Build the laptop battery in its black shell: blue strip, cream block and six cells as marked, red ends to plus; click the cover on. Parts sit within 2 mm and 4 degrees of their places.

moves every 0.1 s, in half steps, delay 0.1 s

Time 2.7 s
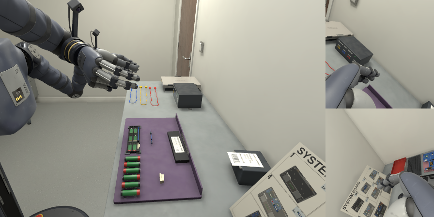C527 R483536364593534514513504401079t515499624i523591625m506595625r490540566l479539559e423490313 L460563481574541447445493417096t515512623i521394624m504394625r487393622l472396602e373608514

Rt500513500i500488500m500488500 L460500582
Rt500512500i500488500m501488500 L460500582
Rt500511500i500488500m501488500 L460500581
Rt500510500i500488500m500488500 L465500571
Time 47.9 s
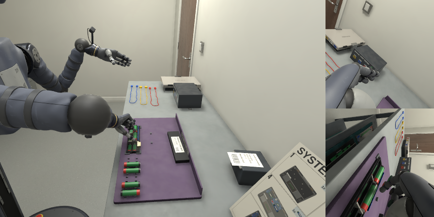C527 R470631440571570504489505599047t515504624i515589625m507543569r490542559l478540554e461554348 L446563510574541447445493417096t515512623i521394624m504394625r487393622l472396602e350609516

R501524490r500500504l500500503e499502510
R502528499r500500502e499520502
R501526498r500500502e499520502 Le498500499
R503522497l501500501
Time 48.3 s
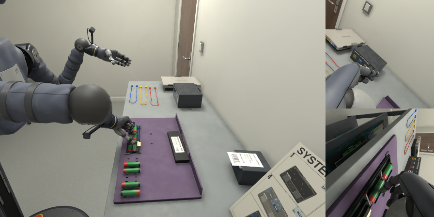C527 R470634437572569499489513599046t515504624i512588625m507543574r490541564l478540558e461553350 L446563510574541447445493417096t515512623i521394624m504394625r487393622l472396602e350608516

Ri504502501
R503520497i505501501
R503520497i505502501l500499501
R503518497t500498500i506505501
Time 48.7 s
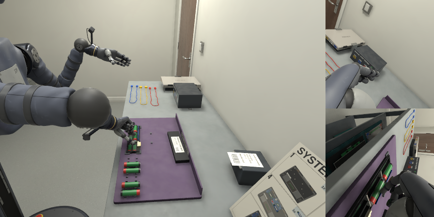C527 R470634437572569500489511599046t516504624i512588625m507543574r490541566l479540558e461553349 L446563510574541447445493417096t515512623i521394624m504394625r487393622l472396602e350609516

R503508497494500500500i507505501
R503492497493500496500i507505501
R502474494496496491500i507505500
R500460484499488487500
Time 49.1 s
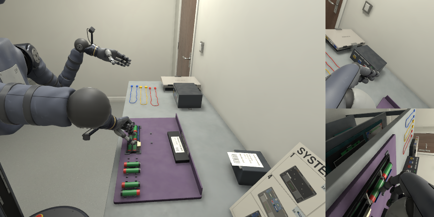C527 R470633436573568499490513599049t515503624i516591626m507543574r490541566l479539559e461552349 L446563510574541447445493417096t515512623i521394624m504394625r487393622l472396602e350609516

R504460453504470486500i499500500
R508474422504454491500i496498500e486468374
R513486402504444499500i496497500e469466349
R515492396502438507500
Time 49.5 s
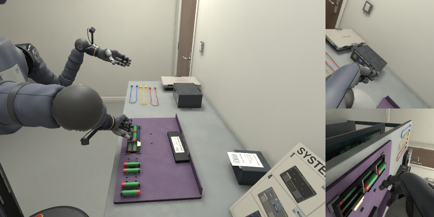C527 R471626428578561516471513595051t515502624i517593626m507543574r490541566l479539559e460547334 L446563510574541447445493417096t515512623i521394624m504394625r487393622l472396602e350609517

R517496395499436512500
R517500397494438515500
R516502399489438518500
R519504397484438521500
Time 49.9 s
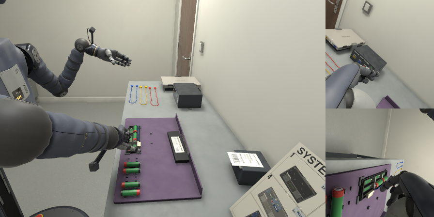C527 R473624407559566547431509572050t515502624i515591626m507543574r490541566l479539559e449541306 L446563510574541447445493417096t515512623i521394624m504394625r487393622l472396602e350609517

R525506389476434521500
R527508383470428521500
R524508386464428518500e527500546
R521512396463432513500e524516542
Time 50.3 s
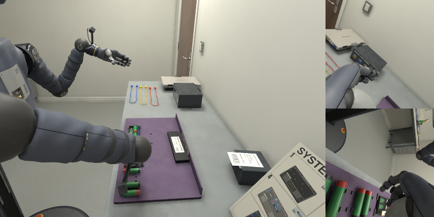C527 R476626381517582555403504523050t516502624i515591626m507543574r490541566l479539559e449538308 L446563510574541447445493417096t515512623i521394624m504394625r487393622l472396602e350609517

R516512422469448506500e520524532
R509510451479468503500e510522515
R504506478489484501500e505518505
R502502492e503510503
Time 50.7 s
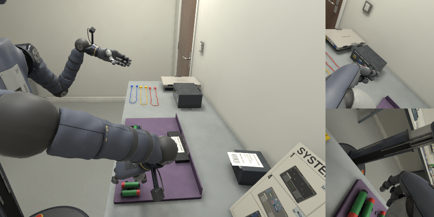C527 R477628366497591542400501491050t516502624i515591626m507543574r490541566l479539559e452542311 L446563510574541447445493417096t515512623i521394624m504394625r487393622l472396602e350609517

Re503500505
hold
hold
hold
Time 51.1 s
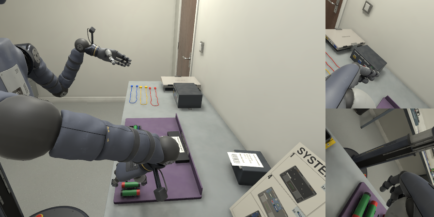C527 R478629365496591541401500489050t516502624i515591626m507543574r490541566l479539559e452542312 L446563510574541447445493417096t515512623i521394624m504394625r487393622l472396602e350609517

R498508499
R498520499e502522499
R501530498498500501500e502536499
R501534498t500504500i500497500e501536498
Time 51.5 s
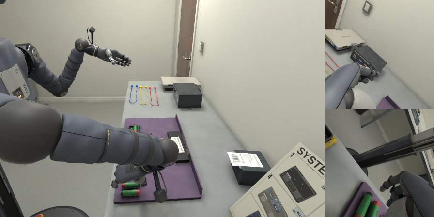C527 R477631365496591540401500489050t516502624i515591626m507543574r490541566l479539559e452544312 L446563510574541447445493417096t515512623i521394624m504394625r487393622l472396602e350609517

R501530498t500511500i500489500e501530498
R500524500t500505500i500496500e497526497
R500514500t500499500e500514500
Rt500504500i500496500
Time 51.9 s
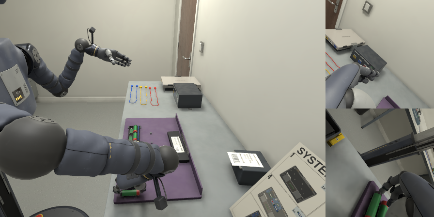C527 R478638365495592540401500489043t515507624i515586626m507543574r490541566l479539559e452552312 L446563510574541447445493417096t515512623i521394624m504394625r487393622l472396602e350609517

Rt500512500i501488500m500500498r500500498l500500498
Rt500519499i501482499m500500497r500500497l501500497
Ri501483498m500500497
Rt501518498i501483498m500500497r500500497l501501497
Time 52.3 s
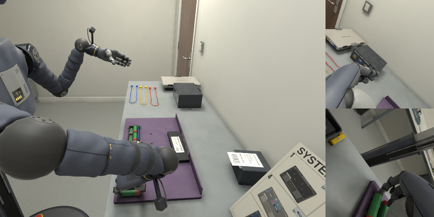C527 R478638365495592540401500489039t515509625i515584626m507543571r490541563l479539557e452552312 L446563510574541447445493417096t515512623i521394624m504394625r487393622l472396602e350609517

R500496500m500500497r500500497
R500484500504500501500m500500497l500500498
R500468500506502500500m500500497r500500497l500500498
R499454502512504501500
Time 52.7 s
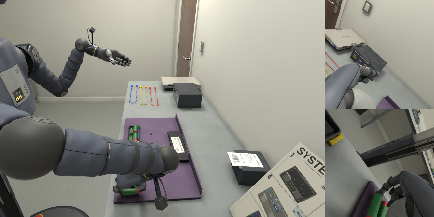C527 R478634365496591542401500490039t515509624i515584626m507543567r491541560l479540554e451550310 L446563510574541447445493417096t515512623i521394624m504394625r487393622l472396602e350609517

R497448510518510503500m500500497r499501497l500501498
R493460533526526503500
R488476561532546502500
R483488589533566500500m500501498r500501499l500501499
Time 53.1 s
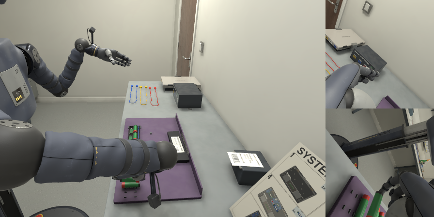C527 R477626371502584555400500503039t515509624i515584626m507543564r490541557l479541552e448549305 L446563510574541447445493417096t515512623i521394624m504394625r487393622l472396602e350609517

R480496606530580497500
R479500610524580496500
R481502605518576496500
R482504601513572497500
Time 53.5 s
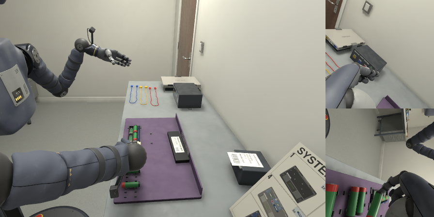C527 R475625395540571557420496560040t515509624i515584626m507544563r490542557l478542551e441554295 L446563510574541447445493417096t515512623i521394624m504394625r487393622l472396602e350609517

R484506599511568499500
R485506597508564500500
R485508595508564502500e562486603
R486516593503564503500e555524614
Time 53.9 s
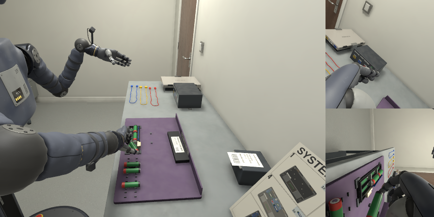C527 R473626413561569540452492588040t515509624i515584626m507544563r490542557l478542551e448551304 L446563510574541447445493417096t515512623i521394624m504394625r487393622l472396602e350609517

R485526587501560504500e547544622
R490524561501542502500
R495518534501522502500
R497510512
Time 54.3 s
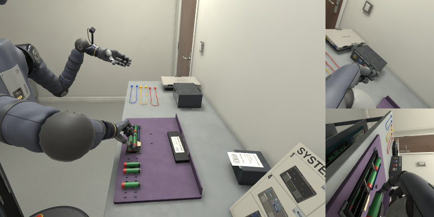C527 R472631428569570516487489599040t515509624i515584626m507544563r490542557l478542551e458557327 L446563510574541447445493417096t515512623i521394624m504394625r487393622l472396602e351609517

R497502503500502500500
hold
hold
hold
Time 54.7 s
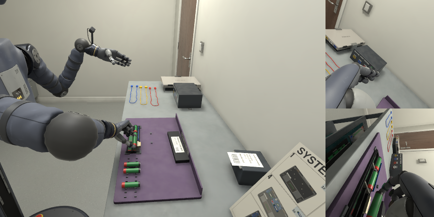C527 R472631428569571515490489599040t515509624i515584626m507544563r490542557l478542551e458558330 L446563510574541447445493417096t515512623i521394624m504394625r487393622l472396602e351609517

R500506500
R500510500502498499500
R499516502
R500518500t500513499i501487499r500501499
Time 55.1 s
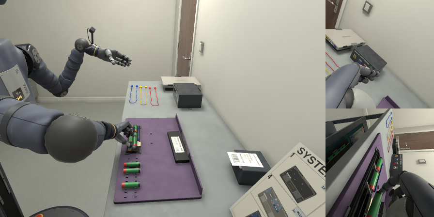C527 R472633429570570516489488599040t515509624i515584626m507544563r490542557l478542551e458560330 L446563510574541447445493417096t515512623i521394624m504394625r487393622l472396602e351609517

R499516502t500504500i500496500
R500512500t500499500i500501500r500499500
Rt500498500i500502500r500499500
R500502500t500497500i500503500
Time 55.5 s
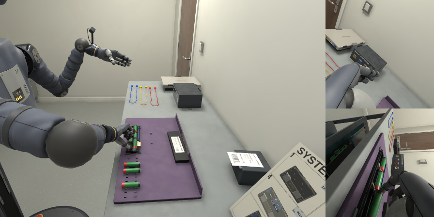C527 R472636429570570516489488599042t515508624i515585625m507544563r490542556l478542551e458563330 L446563510574541447445493417096t515512623i521394624m504394625r487393622l472396602e351609517

Rt500497500i500503500
hold
R500498500t501498500i501502500
R500492500
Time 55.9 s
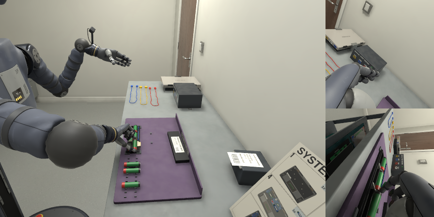C527 R472636429570570516489488599046t515505624i514588625m507544563r490542556l478542551e458563330 L446563510574541447445493417096t515512623i521394624m504394625r487393622l472396602e351609517

R501484496498498499500
R501480482486500498500t499500500m500499504r500500503l500499501
R501480465474502497500m500499507r500499504l501498505
R501484457466502495500m500499507r500497504l500499504
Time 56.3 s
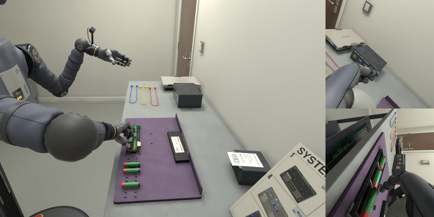C527 R472632425570570510488498599047t515504624i515589625m507543567r490541559l478540553e459555330 L446563510574541447445493417096t515512623i521394624m504394625r487393622l472396602e351609517

R500492459468502496500m500500506r500499506l500499502e503450513
R501508473480502499500m500500504l500500502e502482509
R501524490492500500500m500501503e503512505
R501528498r500500502
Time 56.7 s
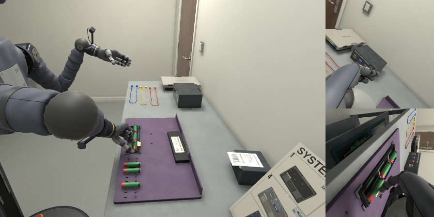C527 R472633419572570499489513599047t515504624i514589625m507543573r490540564l478540556e459549332 L446563510574541447445493417096t515512623i521394624m504394625r487393622l472396602e350608516

R501528498i501500500l500500502
R503524497498502501500r500500501
Ri504501501
Ri505501501l501500501
